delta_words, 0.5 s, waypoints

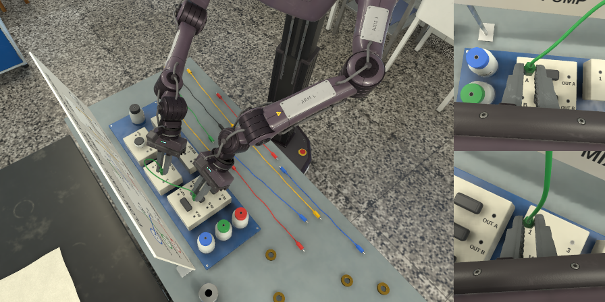R -195 913 494, -22 83 -51, -92 0 40, 12. L -77 862 385, -50 78 -37, -60 0 80, 12. Base. Camera 1046, 1 85 52, 100 -1 0

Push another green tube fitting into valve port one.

R left 3 down 35 near 2 tipaway 0 close 12 L right 1 down 4 away 1 tipaway 0 close 12 B500500500
